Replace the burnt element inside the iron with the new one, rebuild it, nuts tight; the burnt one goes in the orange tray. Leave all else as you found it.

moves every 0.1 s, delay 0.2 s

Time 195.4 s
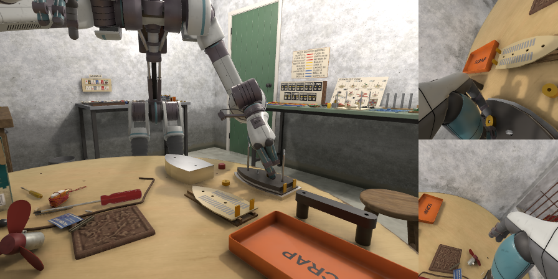C512 R421466391500600500525500403119t521486652i530630654m506630655e308448442 L544557420535594498507500600011t520464653i524421655m509446580e549523558

L502501502500541502500t501501500i500498500m500500507
L503499502500538502500m500501509e546452490
L504499502500536502500m500500507
L504499501500536502500m499499506e520476481
L504500500501538502500m500500503e509488476
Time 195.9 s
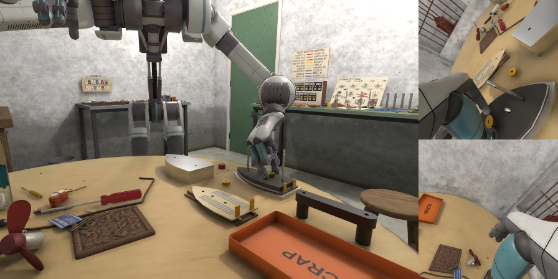C512 R422466391500600500525500403119t521486652i530630654m506630655e308448442 L544558420525593474575498566016t521467653i523416655m509446587e581497558

L502500500501539502500m500499502
L503499499501541502500t500499500i500502500
L503501499501547501500t500496500i500505500
L503499498501550500500t500492500i500505500
L501499498501535500500t500491500i501506500
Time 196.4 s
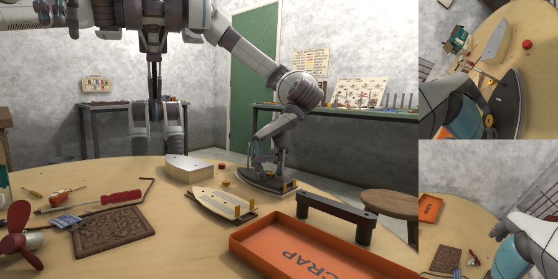C512 R422466391500600500525500403119t521486652i530630654m506630655e308448442 L545558420501594465600500501016t521468653i523417655m509446593e586490545

Lt500500501i501506500
L499500501502503500500t500500499i500504499
L500499501t501495498i501506498m500500498
Lt502489497i501509497m500501496
L500500500500497500500
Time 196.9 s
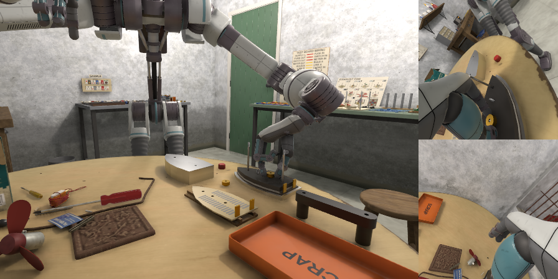C512 R422466391500600500525500403119t521486652i530630654m506630655e308448442 L544558420484594469588500453010t521464654i523422655m509445593e583490529

L499500500500479500500t502488497i501510497m500500496
L498499501500458499500m500500496
L498499502499451499500m500500496
L498499502499454500500t503490498m500500496
L497499501499458501500e498505538
